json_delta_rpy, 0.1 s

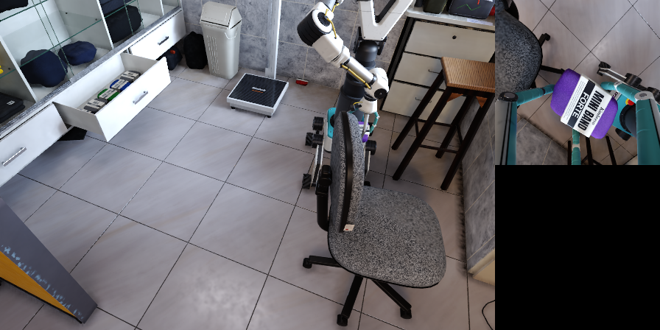R 375 -10 639, 1 0 -100, -100 0 -1, 106, tips 0 -56 199, 55 29 199, -54 27 199. Base. Camera 1592 -333 1650, -67 -12 -73, -17 98 0

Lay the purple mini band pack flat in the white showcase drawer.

{"arm": {"position": {"x": -0.1, "y": 1.4, "z": 0.0}, "grip": 0.52}, "base": {"forward": 1.6, "left": -11.3, "turn_left": -1.0}}
